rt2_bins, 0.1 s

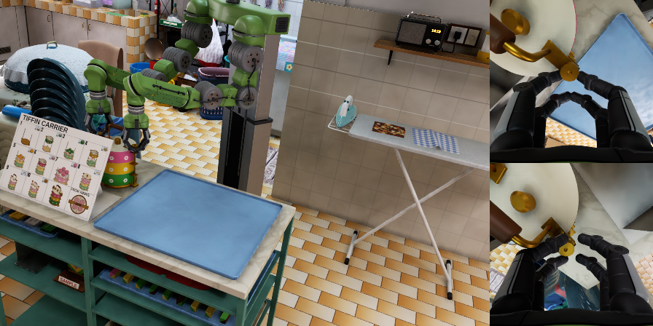R 633 6 1007, 0 0 -100, 98 -19 0, 13, tips 20 -11 143, 18 18 146, -18 14 145, -18 -13 145. L 553 187 1005, 0 0 -100, -93 36 0, 18, tips 18 14 145, 18 -20 146, -18 -6 143, -18 5 142. Base. Camera 1156 1605 1761, -56 -69 -46, -81 58 11

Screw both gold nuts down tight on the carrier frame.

0 128 128 128 128 128 128 162 128 125 128 128 126 128 128 129 128 128 127 128 128 128 128 128 128 128 249 128 129 128 128 128 128 128 127 129 128 129 128 128 128 128
